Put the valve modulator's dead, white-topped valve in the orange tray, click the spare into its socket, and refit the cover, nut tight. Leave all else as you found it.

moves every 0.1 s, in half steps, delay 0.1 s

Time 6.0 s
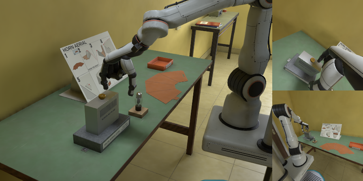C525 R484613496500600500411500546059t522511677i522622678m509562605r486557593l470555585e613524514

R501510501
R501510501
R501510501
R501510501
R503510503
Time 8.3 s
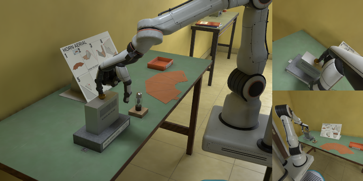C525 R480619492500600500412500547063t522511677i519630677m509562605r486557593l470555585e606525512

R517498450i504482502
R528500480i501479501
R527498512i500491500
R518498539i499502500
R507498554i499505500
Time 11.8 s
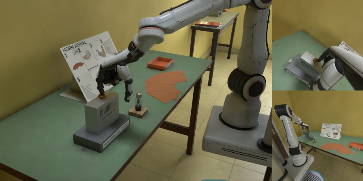C525 R480619493500600500411500546062t522511677i520628677m509562605r486557593l470555585e607525512

R507496446i502492501
R519498454i503485502
R526500481i501482502
R524500512i500488501
R516498538i500498500
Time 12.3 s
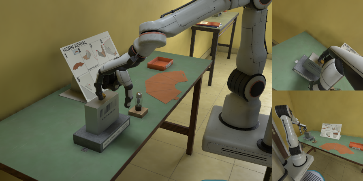C525 R482619483500600501411500546060t522511677i522623678m509562605r486557593l470555585e606525511

R508498555i499502500
R496498557i499508500
R487500548i498514500
R476500522i498518500
R476500491i499515499
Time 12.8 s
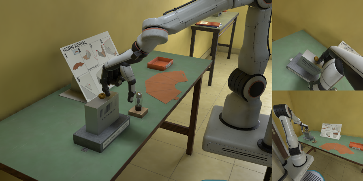C525 R483618494500600500411500546055t522511677i521614678m509562605r486557593l470555585e610525513

R485498464i500504500
R495496448i501499500
R507498446i503492501
R519500454i503485502
R525502482i501482502
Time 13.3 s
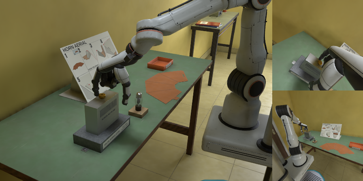C525 R479618485500600500412500547067t522511677i521637676m509562605r486557593l470555585e605525511

R524498512i500488501
R518496539i500498500
R510498554i499502500
R496500557i499507500
R488500550i498513500
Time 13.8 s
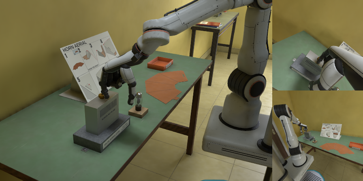C525 R484618489500600500411500546054t522511677i523611678m509562605r486557593l470555585e610525513

R496498530i498518499
R513500507i499514499
R517500500i500501500
Ri501496501
R501498501i501495500
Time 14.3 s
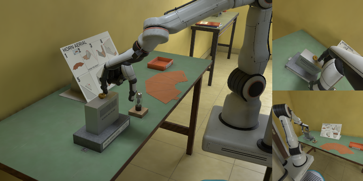C525 R485618495500600500411500546062t522511677i520628678m509562605r486557593l470555585e612524514

hold
Ri500499500
hold
R494498503
R480500503
R474500498
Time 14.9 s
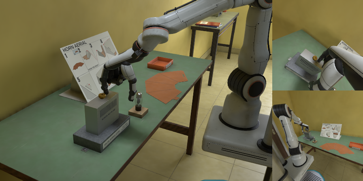C525 R484618495500600500411500546060t522511677i521622678m509562605r486557593l470555585e611524514

R479500488
R487498473
R493496455i501499500
R500496442i503495500
R513498443i505486501
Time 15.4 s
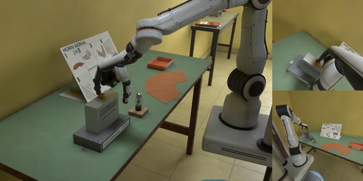C525 R479618489500600500412500547067t522511677i519636676m509562605r486557593l470555585e605525511

R525500466i503480502
R528500499i500485501
R522498526i499500500
R514498546i499504500
R501498554i499505500
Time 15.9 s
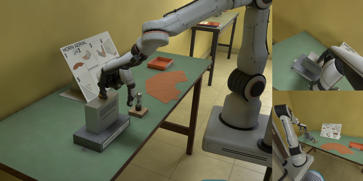C525 R484618486500600500411500546056t522511677i523615678m509562605r486557593l470555585e608525512

R490500554i498511500
R481502537i497517500
R476500508i498520500
R480500475i500511499
R489498454
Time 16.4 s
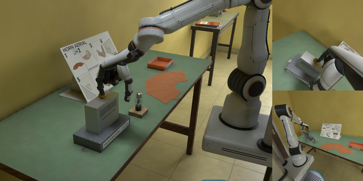C525 R480618493500600500411500546062t522511677i520628678m509562605r486557593l470555585e608525513

R502496446i502499500
R513498449i503491501
R522498468i502485502
R527500498i501484502
R522498526i500493501
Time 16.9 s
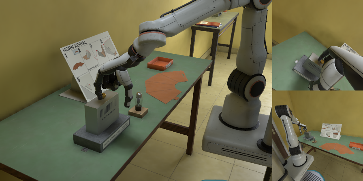C525 R482618482500600501411500546062t522511677i522626678m509562605r486557593l470555585e605525511

R512498548i499498500
R503500558
R491500555i497510500
R480500536i497516500
R473500508i498518500
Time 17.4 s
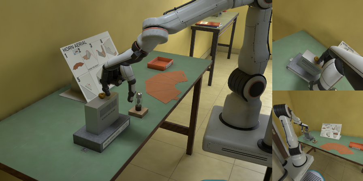C525 R483618494500600500411500546055t522511677i521614678m509562605r486557593l470555585e610525513

R481500476i500510499
R491498455i501504499
R502498446i502498500
R512498447i503490501
R523498467i502484502
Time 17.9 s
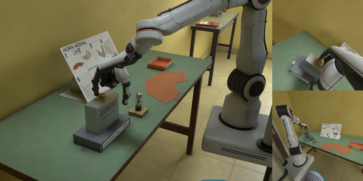C525 R479618485500600500411500547068t522511677i521638676m509562605r486557593l470555585e605525511

R527498498i501484502
R522498526i500494501
R512498548i500499500
R503500558i498503500
R490500554i498510500
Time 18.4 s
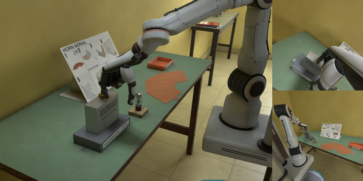C525 R484618488500600500411500546054t522511677i523611678m509562605r486557593l470555585e609525512

R491502538i498516500
R506500517i499516499
R518500504i500505500
Ri501498500
Ri501495500
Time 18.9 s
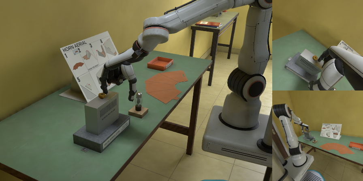C525 R485618495500600500411500546062t522511677i521627678m509562605r486557593l470555585e612524514

hold
hold
R479498513t500505500i500494500
R457498522t500511500i500489500
R448500520t500511500i500487500
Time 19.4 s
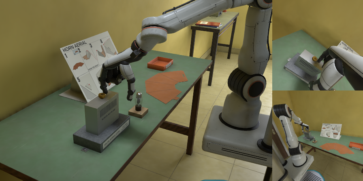C525 R482618496500600500411500546055t522514677i521619678m509562605r486557593l470555585e611525513

R454498511t500511500i500488500
R460498501t500509500i500488500
R466498492t500509500i500489500
R474500489t500509500i500489500
R486498492t500510500i500489500
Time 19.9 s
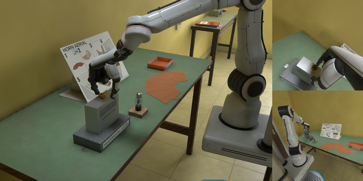C525 R470618497501600500411501546029t522530677i522600678m509562605r486557593l470555585e599526511

R494498494t499511500i500489500
Rt500511500i501489500
Rt500511500i500495500
Rt500500499i500499500
Rt501504498i501494498m500500498r500501499l500500499
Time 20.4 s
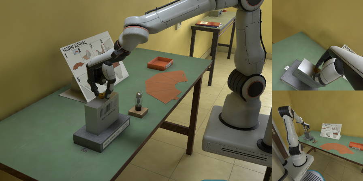C525 R468618495500600500411500546010t521543678i522588679m509562605r486557593l470555585e597526510

Rt501509497i502487496m500499495r500500496l501500496
R501496501t501513496i502485495r500500496
R503490500m500500495r500500496l501501496
R503482500t501515496i502485495m500500495r500500496l501501496
R503468500i502486496r500501496
